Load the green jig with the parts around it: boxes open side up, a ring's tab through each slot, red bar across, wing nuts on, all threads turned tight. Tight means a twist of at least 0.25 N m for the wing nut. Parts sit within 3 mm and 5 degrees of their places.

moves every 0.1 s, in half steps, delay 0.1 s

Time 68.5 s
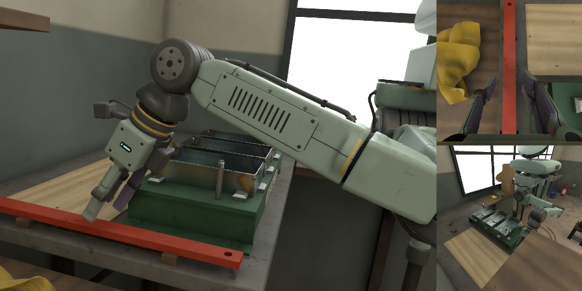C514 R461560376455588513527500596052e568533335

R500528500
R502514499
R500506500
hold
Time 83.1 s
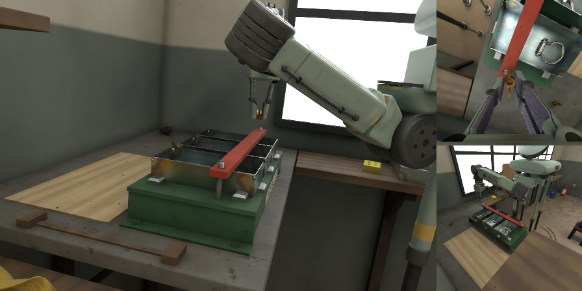C514 R532532493500600500401500490019e517488406

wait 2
R505504494
R510506490
R511508491
R508510494
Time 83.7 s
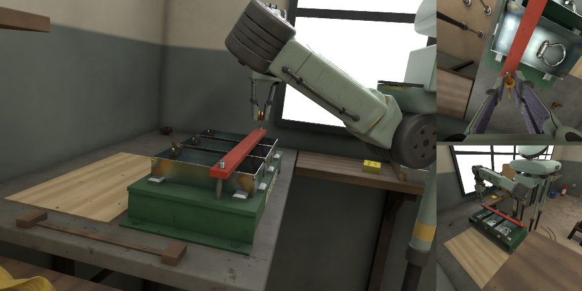C514 R534533492500600500401500490019e517489404

R505512496
R500512497
R500510500
R500510500
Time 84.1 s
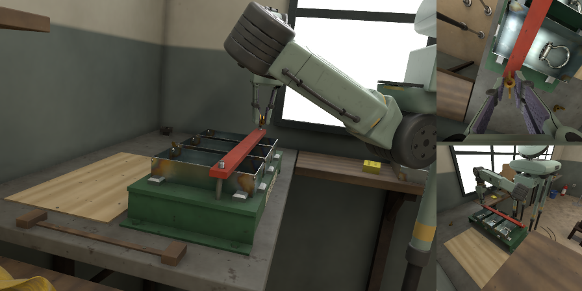C514 R534535491500600500401500490019e516490404

R500512500
R500512500500508500500
R500506500500544500500e489520506
R500502500500582500500
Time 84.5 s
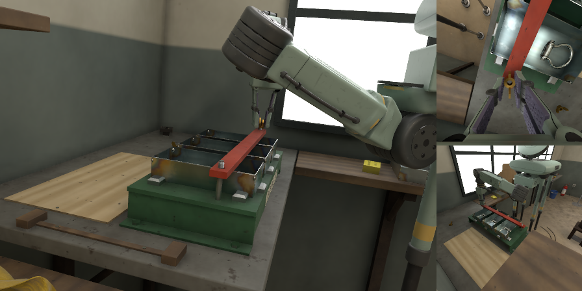C514 R534537491500600500400500496019e516491404

R500502500500600500500e478548514
R500502500500602500500e484538512
R498502501500604500500e494516505
R498502501498602501500e500498500
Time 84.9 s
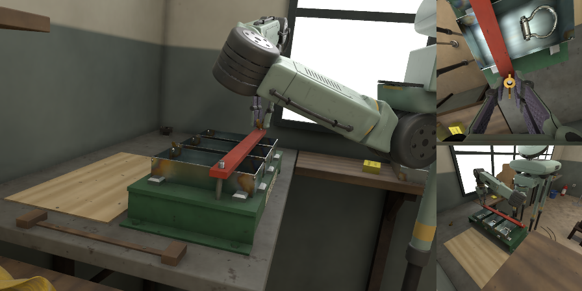C514 R534537491500600500425500566019e512499406

R498502501501600502500e500502503
R498502501501598502500e503492498
R500502503500560500500e506484495
R500502503500520500500
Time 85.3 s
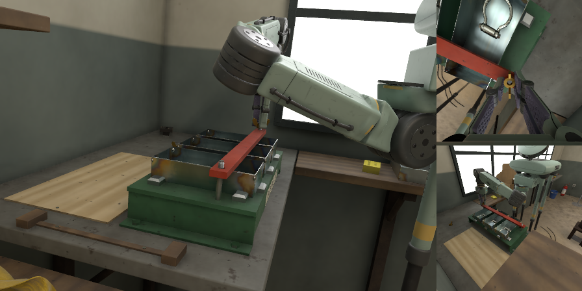C514 R534537491500600500486500599019e512499406

hold
hold
R500502503501500502537
hold
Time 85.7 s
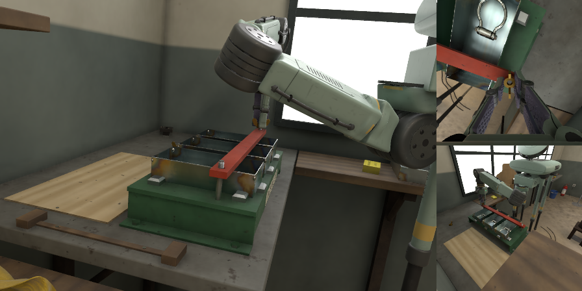C514 R534537491500600500490500599020e512498406

hold
hold
hold
hold
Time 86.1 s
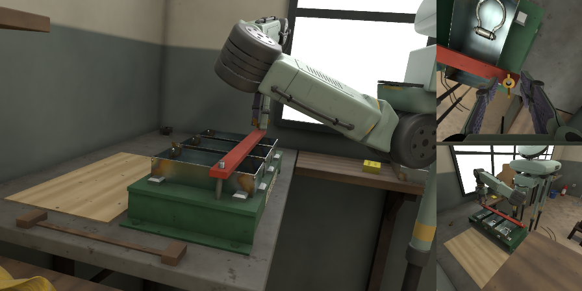C514 R534538491500600500490500600053e512498406

hold
hold
R494500502500498500500
R471502518500492500500
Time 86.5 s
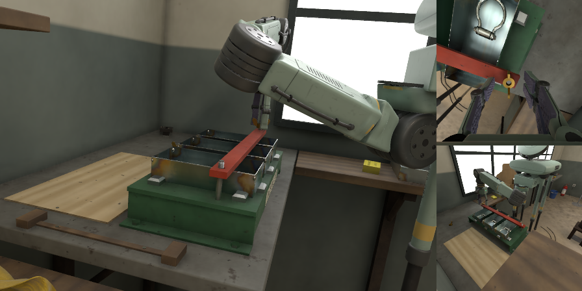C514 R534538491500600500489500599056e512498406

R451506535500486500500
R462506549499484498500e496494541
R483500556500484500500e500484548
R513498553501482502500e503482546
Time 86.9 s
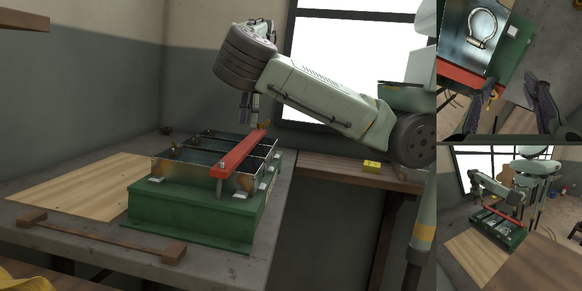C514 R526539499501600499480501598057e512498411

R539500538501482502500e504484535
R552500505501484502500e506484508
R553500477502484499500e506486482
R528500451500482500500
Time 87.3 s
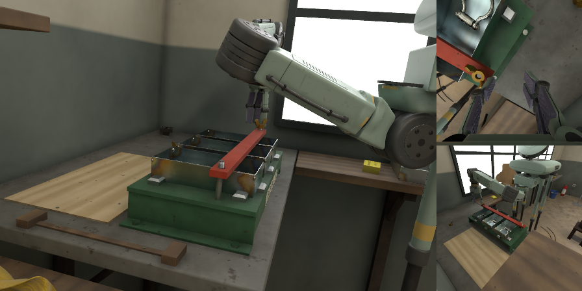C514 R535539504500600500467500595056e513494419

R499500440500482500500
R468500446500484500500
R449500467499484498500e504506456
R439500497499482498500e502500486
